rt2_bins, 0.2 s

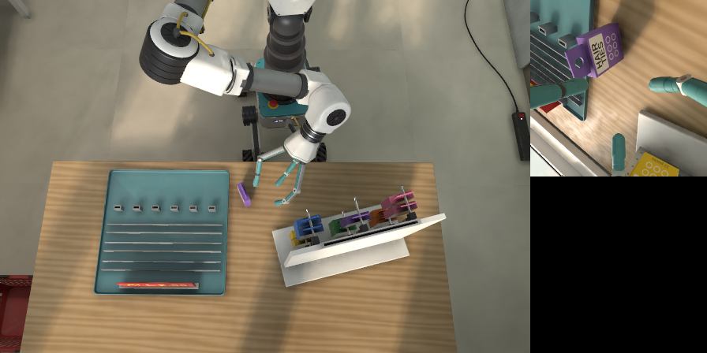R 606 -121 102, 41 -49 -77, 37 86 -36, 73, tips 0 -43 199, 37 21 199, -37 22 200. Base. Camera 890 -165 1139, -30 3 -95, 10 100 0

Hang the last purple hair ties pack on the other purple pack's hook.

0 117 113 121 119 116 86 148 128 128 128 128 128 128 128 128 128 128 128 128
